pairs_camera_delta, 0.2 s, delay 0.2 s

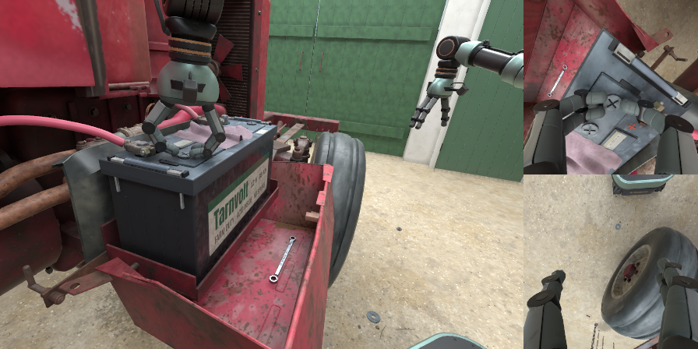R 584 -177 922, -6 92 39, -92 11 -39, 126, tips 0 -75 146, 12 74 147, -12 74 147. L -127 -32 450, -15 91 40, -97 -4 -25, 16, tips 0 20 131, 12 -12 130, -12 -14 131. Camera 1010, 6 -92 -40

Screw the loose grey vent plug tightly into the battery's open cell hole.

R: position x=-1 y=+0 z=+0 rotation rx=+0.0 ry=+0.0 rz=+0.0 | L: position x=-3 y=+1 z=-1 rotation rx=-6.2 ry=+40.4 rz=+17.8 grip=-15 thumb thumb_x=+0 thumb_y=-11 thumb_z=-7 index index_x=+0 index_y=+9 index_z=-5 middle middle_x=+0 middle_y=+8 middle_z=-4
